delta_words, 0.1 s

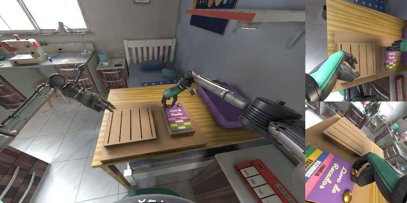R 106 471 465, 0 100 -1, -100 0 -6, 20, tips 15 27 125, 24 63 125, 7 61 126, -10 40 66, -21 39 59. L -206 368 341, 82 45 -35, 11 -73 -67, 21, tips 11 -37 124, 21 -80 125, 4 -67 125, -10 -40 66, -22 -39 59. Base. Head -2 41. Camera 556, 0 69 73, 100 0 0

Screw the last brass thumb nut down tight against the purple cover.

R right 2 near 1 cw 18 close 17t501515496i499491499m499496498r500500498l501500498 L right 0t500500500i499500500m500500500r500500500l500500501 B500500500
